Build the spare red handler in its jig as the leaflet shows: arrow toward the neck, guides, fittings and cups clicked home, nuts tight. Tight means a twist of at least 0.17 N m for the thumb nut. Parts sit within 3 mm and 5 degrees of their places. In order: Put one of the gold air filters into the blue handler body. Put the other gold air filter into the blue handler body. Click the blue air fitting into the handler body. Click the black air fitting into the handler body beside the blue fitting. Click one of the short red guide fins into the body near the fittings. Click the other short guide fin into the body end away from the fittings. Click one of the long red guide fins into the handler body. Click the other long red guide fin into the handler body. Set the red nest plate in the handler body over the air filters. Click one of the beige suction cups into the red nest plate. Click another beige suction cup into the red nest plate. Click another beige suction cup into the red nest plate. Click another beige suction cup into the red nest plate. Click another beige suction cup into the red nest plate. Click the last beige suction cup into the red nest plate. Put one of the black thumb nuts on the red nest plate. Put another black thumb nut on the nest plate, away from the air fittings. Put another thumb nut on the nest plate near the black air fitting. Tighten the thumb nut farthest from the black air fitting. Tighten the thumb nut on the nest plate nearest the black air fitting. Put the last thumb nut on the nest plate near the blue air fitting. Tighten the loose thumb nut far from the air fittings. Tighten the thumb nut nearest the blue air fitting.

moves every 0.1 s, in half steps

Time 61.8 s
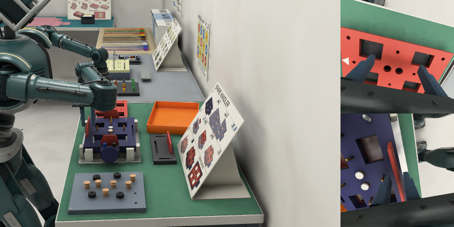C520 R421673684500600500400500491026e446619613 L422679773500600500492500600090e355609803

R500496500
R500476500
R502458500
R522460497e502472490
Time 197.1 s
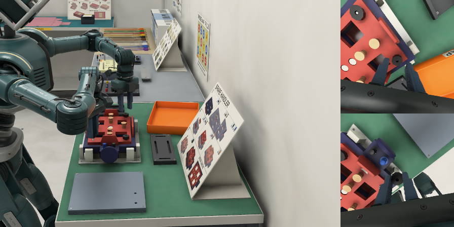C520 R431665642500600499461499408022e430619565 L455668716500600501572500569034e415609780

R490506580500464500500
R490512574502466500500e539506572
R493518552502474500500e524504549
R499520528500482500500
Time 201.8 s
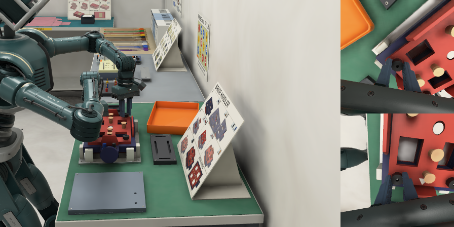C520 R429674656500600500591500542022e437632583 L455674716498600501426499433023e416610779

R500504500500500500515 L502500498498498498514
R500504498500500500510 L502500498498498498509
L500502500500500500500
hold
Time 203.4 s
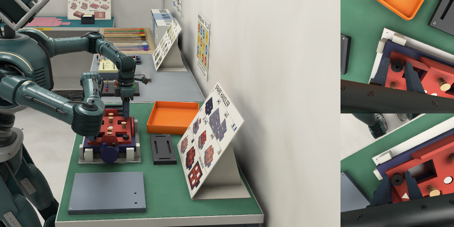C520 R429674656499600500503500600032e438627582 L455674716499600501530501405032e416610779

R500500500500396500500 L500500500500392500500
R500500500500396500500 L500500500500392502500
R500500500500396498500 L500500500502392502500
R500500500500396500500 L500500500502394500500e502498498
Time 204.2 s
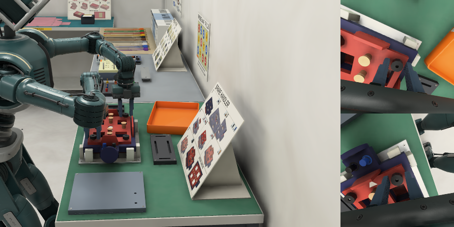C520 R429674656499600500400499504032e440621582 L455674716499600500594501535032e416611779

R500500500500394498500 L500500500500390500500
R500500500500394498500 L498500500502392502500e502496498
R500500500498396500500 L500500500502392502500
R500500500498398500500 L500500500500392500500
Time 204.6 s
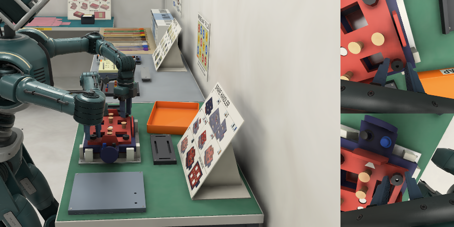C520 R429674656500600500427500432032e440618582 L455674716499600501539500592032e416612779

R500500500500396500500 L500502500500392500500
R500500500500394500500 L500500500500392500500
R500500500500396500500 L500500500500394500500e500498500
R500500500500396500500e502482500 L500500500500392500500
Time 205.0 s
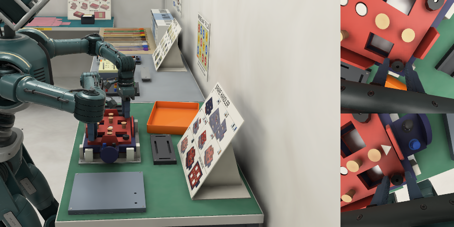C520 R429674656499600501497500400032e440617582 L455674716499600500460499592032e416613779

R500500500500396500500 L500500500500392500500
R500500500500396498500 L500500500500392500500
R500500500498396498500 L500500500500392502500
R500500500498394500500 L500500500500392502500
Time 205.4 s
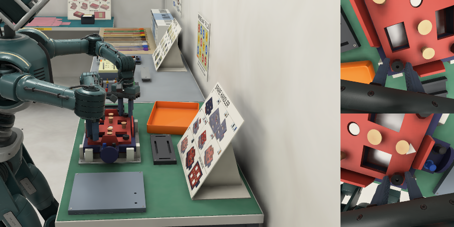C520 R429674656500600500568500427032e440614582 L455674716499600500406499534032e415614779

R500500500500402500500 L500500500502398500500e500502500
R500500500500438500500 L500500500502436500500
L500500500500476500500
hold
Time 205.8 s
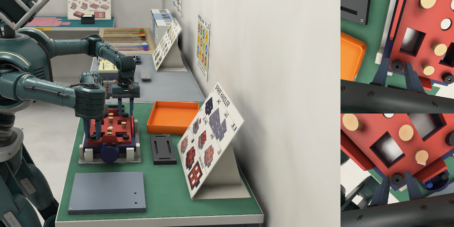C520 R429674656500600500594500466032e441613582 L455674716499600500401499485032e415614779

hold
R500500500500500500468 L500500500500502500468
hold
hold
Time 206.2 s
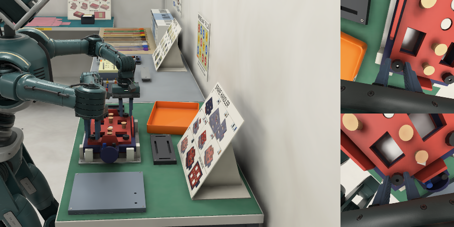C520 R429674656500600500594500466023e441613582 L455674716499600500401499486023e415614779

R500500500
R500500500500508500500 L500500500500508500500
R500500500500544500500 L500500500500544500500
R500500500502584500500 L500500500500584500500
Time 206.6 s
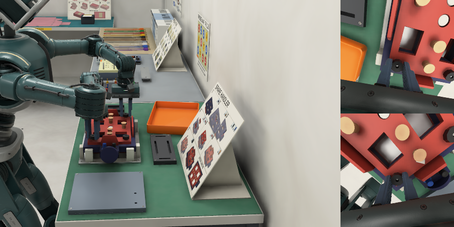C520 R429674656500600500588500453022e441613582 L455674716499600500400499500022e415614779

R500500500502602500500 L500500500500604500500e500492502
R500500500502604500500 L500500500498610500500
R500500500502604500500e498506496 L502500500498608500500
R500500500502604500500 L502500500498606498500
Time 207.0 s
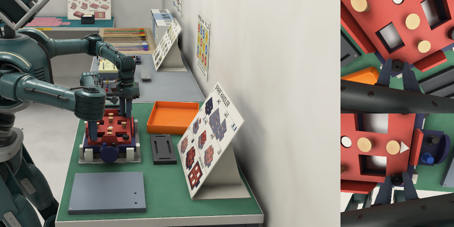C520 R429674656500600500530500405022e440615582 L455674716498600500430499571022e416613779

R500500500502604500500 L502500500500608498500
R500500500502606500500 L502500500500608498500e502494498
R500500500502604500500 L502500500498606500500
R500500500502606500500e498508494 L502500500498608500500
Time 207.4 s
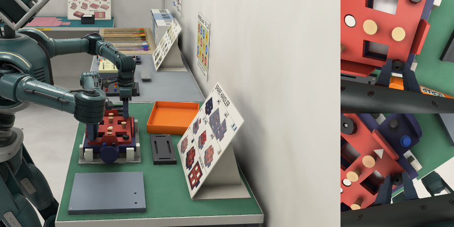C520 R429674656500600500454500411022e440618582 L455674716498600501503499600022e416612779

R500500500502606500500 L502500500498610498500
R500500500502606500500 L502500500498608498500e500494500
R500500498502606500500 L502500500498608498500
R500500498502604500500 L502500500498608500500
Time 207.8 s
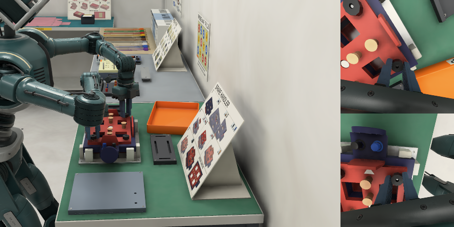C520 R429674656499600500404499471022e440620582 L455674716499600501575500566022e416612779

R500500498502604500500e496510498 L502500500498608500500
R500500498502604500500 L500500500498608500500
R500500498502604500500 L500500500498608500500e500494500
R500500498500604500500 L500500500498608500500
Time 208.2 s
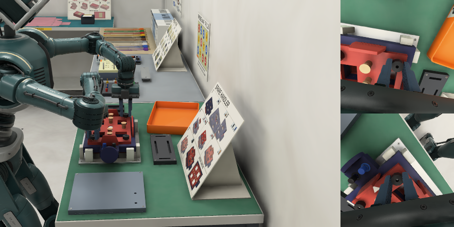C520 R429674656500600500412499547022e439623581 L455674716499600501600501491022e416611779

R500500498500604500500 L500500500498606500500
R500500498502606500500e498508498 L500500500498606500500e498494498
R500500498502606500500 L500500500498608500500
R500500500502604500500 L500500500500608498500
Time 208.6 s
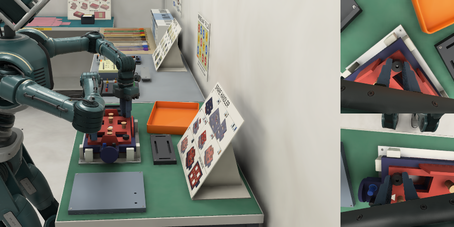C520 R429674656500600500471500596022e439625582 L455674716498600500563501422022e416610779

R500500500502604500500 L500500500498610498500
R500500500502604500500 L500500500498608500500e500496500
R500500500502606500500 L500500500498608500500
R500500500502606500500 L500500500498608500500
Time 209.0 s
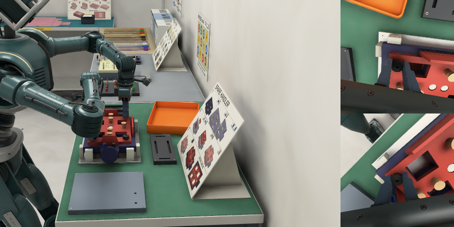C520 R429674656500600500547500588022e438629582 L455674716499600501486501401022e416610779

R500500500502606500500e496512498 L500500500498608500500e500496500
R500500500502598500500 L500500500498602500500
R500500500502560500500 L500500500498562500500
R500500500502522500500 L500500500498522500500
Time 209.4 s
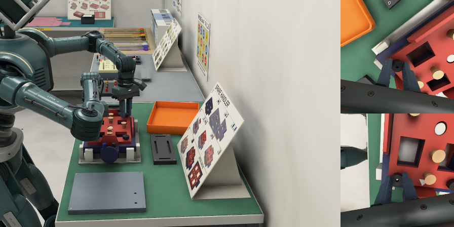C520 R429674656499600500591501541022e437631582 L455674716499600501428500431022e416610779

L500500500498504500500
hold
R500500500500500500515 L500500500500500500515
R500500500500500500510 L500500500500500500510
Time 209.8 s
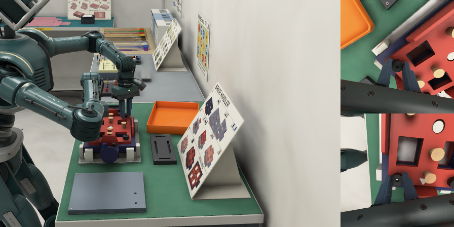C520 R429674656499600500592501540024e437631582 L455674716499600501426500432024e416610779

hold
hold
R500500500502492500500 L500500500498492500500
R500500500500456500500 L500500500500456500500
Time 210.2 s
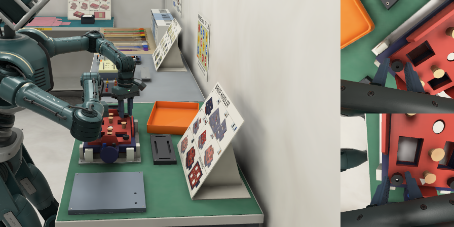C520 R429674656499600500591500542032e437631582 L455674716499600500428499431032e416610779

R500500500500418498500 L500500500500418500500
R500500500500400500500 L500500500500400500500e500498500
R500500500500396500500 L500500500500396500500
R500500500500396500500 L500500498500396500500
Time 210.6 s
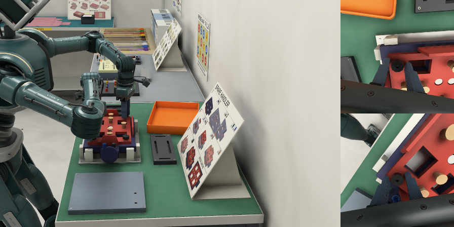C520 R429674656499600501544500590032e438629582 L455674716499600500488500401032e416610779

R500500500498396500500 L500500500500396502500
R500500500498396498500e504482500 L500500500502396502500e504498500
R500500500500396500500 L500500500502396500500
R500500500500396500500 L500500500502396500500
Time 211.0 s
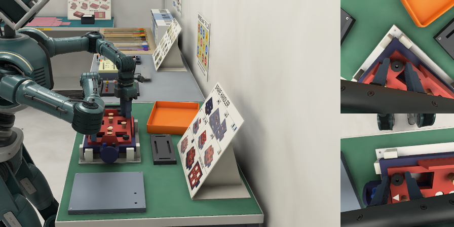C520 R429674656500600500467500595032e438625582 L455674716499600501562501421032e416610779

R500500500500396500500 L500502500500396500500
R500500500498396500500 L502500500500396500500e500502500
R500500500498396500500 L500500500500396500500
R500500500500394500500e504480500 L500500500500394500500
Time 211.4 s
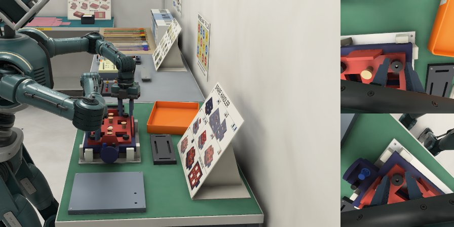C520 R429675656499600500410499543032e439623582 L455674716499600500599501489032e416611779

R500500500500396500500 L500500500500396502500e500500500
R500500500500396498500 L500500500500396502500
R500500500500396500500 L500500500502396500500
R500500500498396500500 L498500500502396500500e500502500
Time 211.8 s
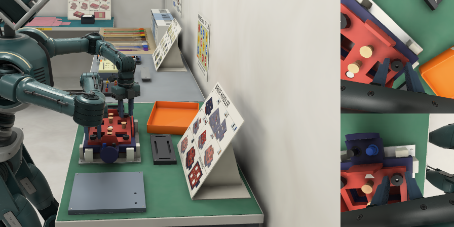C520 R429675656499600501406500467032e440619581 L455674716499600501578501562032e416612779

R500500500500396500500 L500500500500396500500
R500500500500396500500 L500500500500396500500
R500500500500394498500 L500500500500394500500e500500500
R500500500500396498500 L500500500500396500500
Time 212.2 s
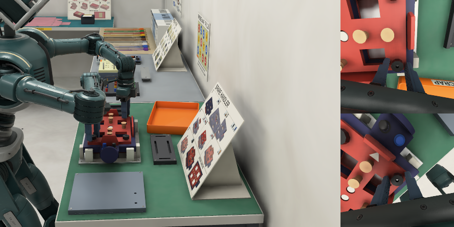C520 R429675656500600501457500410032e440617581 L455675716499600500511500599032e416613779

R500500500498396500500 L500500500500396500500
R500500500498396500500 L500500500500396502500
R500500500500396500500 L500500500500396502500e500500500
R500500500500394500500 L500500500500396500500
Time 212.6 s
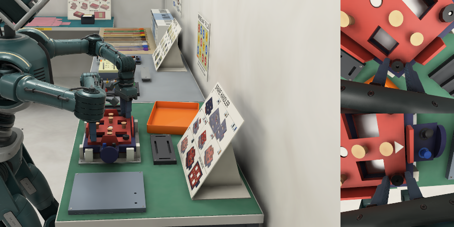C520 R429675656499600500532500405032e440615582 L455675716498600500438499579032e415613779

R500500500500394500500 L500500500502394500500
R500500500500396500500 L500500500502394500500
R500500500500404500500e502484500 L500500500500404500500e498500502
R500500500500440500500 L500500500500442500500
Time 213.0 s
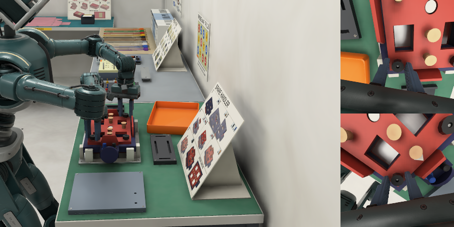C520 R429675656499600501589501454032e440613582 L455674716499600501401499514032e415614779

L500500500500478500500
hold
R500500500500500500500
R500500500500500500468 L500500500500500500468
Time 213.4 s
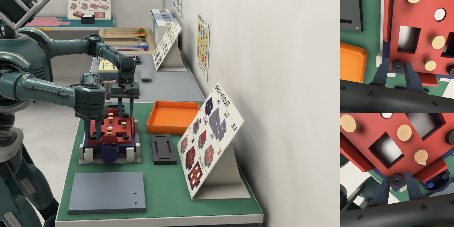C520 R429675656499600500593501463032e441612582 L455675716499600500400499504032e415614779

hold
hold
hold
R500500500500508500500 L500500500500508500500
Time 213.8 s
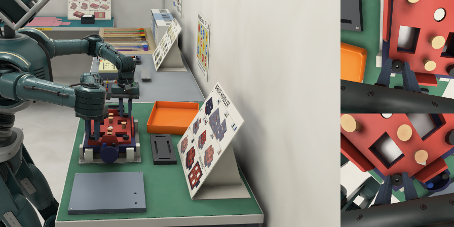C520 R429675656499600500593501463022e441612582 L455675716499600501400499504022e415614779

R500500500500544500500 L500500500500544500500
R500500500500582500500 L500500500500582500500
R500500500500600500500 L500500500498600500500
R500500500500604500500 L502500500498606500500e502492498
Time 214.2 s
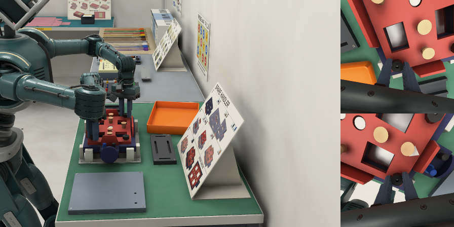C520 R429675656499600500563501422022e440614582 L455675716499600501415499553022e415614779

R500500500502604500500 L502500500500604500500
R500500500502606500500 L502500500500606500500
R500500500502606500500 L502500500498606500500
R500500500502604500500e498504498 L502500500498604500500e500494502
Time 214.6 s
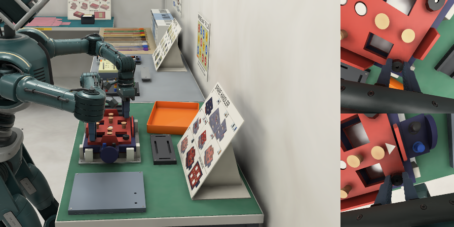C520 R429675656500600500490500401022e440617582 L455675716498600501478499597022e416613779

R500500500502604500500 L502500500498604498500
R500500500502606500500 L502500500498606498500
R500500500502604500500 L502500500498604500500
R500500500502606500500 L502500500498606500500e500496500
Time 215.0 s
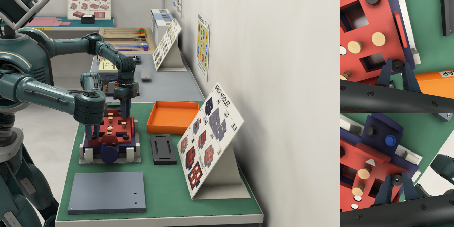C520 R429675656500600500423500437022e440619582 L455675716499600501553500585022e416613779

R500500500502606500500 L502500500498606500500
R500500498502604500500 L502500500498604500500
R500500498502604500500e498506496 L502500498498604500500e498494500
R500500498502604500500 L500500498498604500500
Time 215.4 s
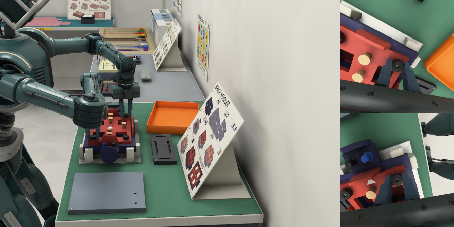C520 R429675656500600500401500511022e439621582 L455675716499600501598501522022e416611779

R500500500502604500500 L500500500498604500500
R500500500502606500500 L500500500498606500500
R500500500502604500500 L500500498498604500500e500496500
R500500498502604500500 L500500498498604500500
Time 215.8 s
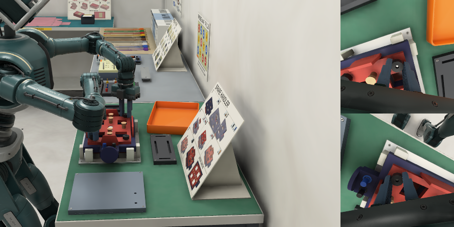C520 R429675656500600500437500578022e439624582 L455675716499600501585502447022e416611779

R500500498502604500500 L500500498498606500500
R500500500502604500500 L500500500498606500500e498494504
R500500500502604500500e498512500 L500500500498604500500
R500500500502604500500 L500500500498604500500
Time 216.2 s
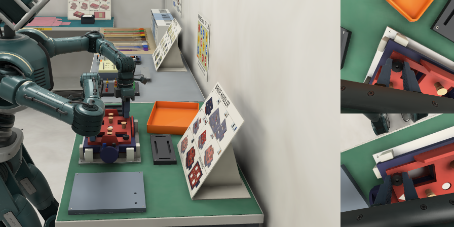C520 R429675656500600500510500599022e438627582 L455675716499600501522501402022e416610779

R500500500502606500500 L500500500498604500500
R500500500502604500500 L500500500498604500500
R500500500502604500500 L500500500498604500500
R500500500502598500500e496510498 L500500500498598500500e500494500
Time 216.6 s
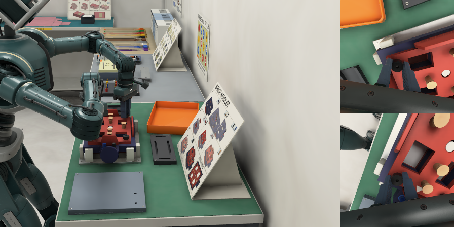C520 R429675656499600499578501563022e437631583 L455675716499600501447500415022e416610779

R500500500502562500500 L500500500498562500500
R500500500502522500500 L500500500498522500500
hold
hold
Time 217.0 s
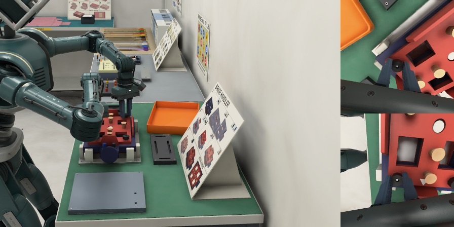C520 R429675656499600500592501539022e437631582 L455675716499600501426500433022e416609779

R500500500502500500514 L500500500498500500514
R500500500502500500510 L500500500500500500510
hold
hold
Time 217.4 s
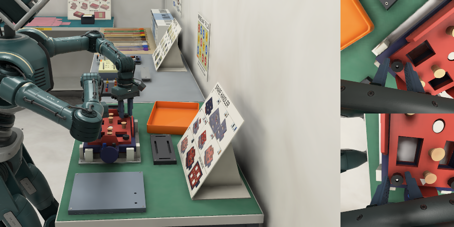C520 R429675656499600501592501539032e437632582 L455675716499600501426500433032e416609779

R500500500500476500500 L500500500498476500500
R500500500500434498500 L500500500498436500500
R500500500500406498500 L500500500500406502500
R500500500498398500500 L500500500502396502500e502500498
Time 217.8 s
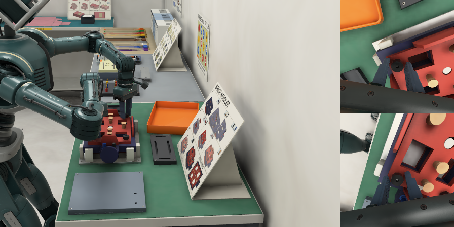C520 R429675656500600501568499574032e437630582 L455675716499600500459500409032e416610779

R500500500498396500500 L500500500502396500500
R500500500500396500500 L500500500500398500500
R500500500500396500500 L500500500500396500500
R500500500500396500500 L500500500502396500500e502496498
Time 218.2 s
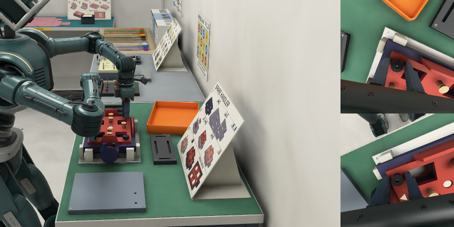C520 R429675656500600501496499600032e438627581 L455675716499600500535501406032e416611779

R500500500498396500500 L500500500502396500500
R500500500498396500500 L500500500500396500500
R500500500500394500500e504480498 L500502500500394500500
R500500500500396500500 L500500500500396500500
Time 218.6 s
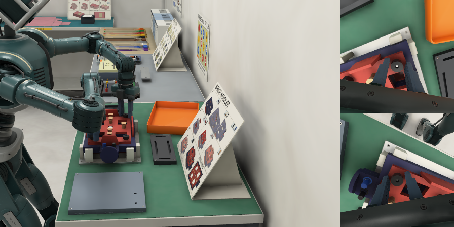C520 R429675656499600500426499568032e439624581 L455675716499600501591501459032e416611779

R500500500500396498500 L500498500500396500500e500498500
R500500500500394500500 L500500500500394502500
R500500500498396500500 L500500500500396502500
R500500500498398500500 L500500500500398500500
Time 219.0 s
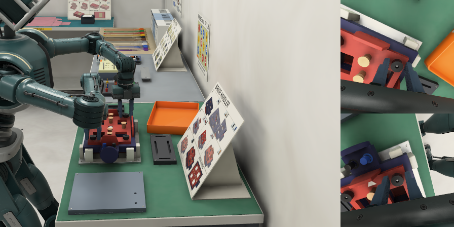C520 R429675656499600500400499496032e439621581 L455675716499600500594501535032e416612779

R500500500500396500500 L500500500500396500500e500498500
R500500500500394500500 L500500500502394500500
R500500500500396498500e502482500 L500500500502396500500
R500500500500396500500 L500500500500396500500
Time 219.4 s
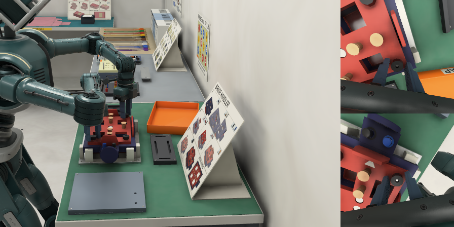C520 R429675656500600500432500427032e440618582 L455675716499600501541499591032e416612779

R500498500500396500500 L500500500500396500500
R500500500500394500500 L500502500500394500500
R500500500500396498500 L500500500500396500500
R500500500498396498500 L500500500500396500500e500500500
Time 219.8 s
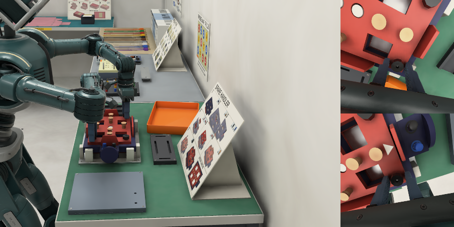C520 R429675656500600501504501400032e440616581 L455675716499600501465499594032e415613779

R500500500498396500500 L500500500500396502500
R500500500500394500500 L500500500500394500500
R500500500500396500500 L500500500500396500500
R500500500500396500500e502484502 L500500500500396500500e500504498
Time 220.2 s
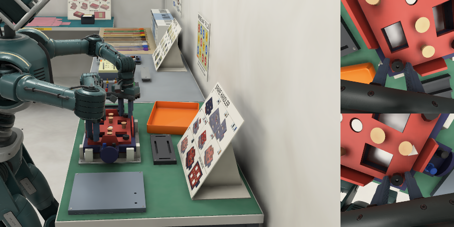C520 R429675656500600500573501432032e440614582 L455675716499600500409499541032e415614779

R500500500500420500500 L500500500500418500500
R500500500500462500500 L500500500500462500500
R500500500500490500500
hold
